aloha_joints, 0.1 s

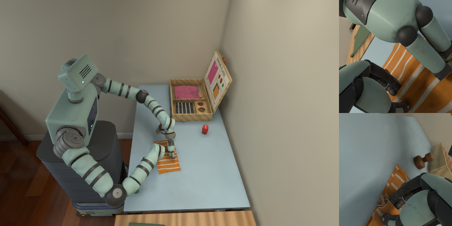R joints 59 51 -56 102 101 -64 -24, 486 -87 13, 14 0 -99, -3 100 0, 16, tips 13 26 103, 18 52 104, 3 57 105. L joints 75 20 -61 69 92 -61 -18, 564 -80 13, 17 1 -99, -7 100 0, 18, tips 13 -25 104, 17 -53 104, 4 -58 105. Torso joints 188. Base. Camera 512 -771 1042, 3 72 -70, 100 -2 2
[1.315, 0.357, -1.069, 1.198, 1.604, -1.059, -0.310, 0.23, 0.013, -0.025, 0.104, 0.017, -0.053, 0.104, 0.004, -0.058, 0.105, 1.033, 0.886, -0.972, 1.786, 1.762, -1.120, -0.416, 0.19, 0.013, 0.026, 0.103, 0.018, 0.052, 0.104, 0.003, 0.057, 0.105, 0.188, 0.000, 0.000, 0.000]

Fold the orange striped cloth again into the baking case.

[1.314, 0.352, -1.071, 1.187, 1.603, -1.058, -0.317, 0.33, 0.013, -0.020, 0.104, 0.018, -0.059, 0.105, 0.004, -0.059, 0.106, 1.034, 0.884, -0.974, 1.783, 1.761, -1.121, -0.416, 0.33, 0.013, 0.020, 0.104, 0.018, 0.060, 0.106, 0.004, 0.057, 0.105, 0.187, 0.000, 0.000, 0.000]
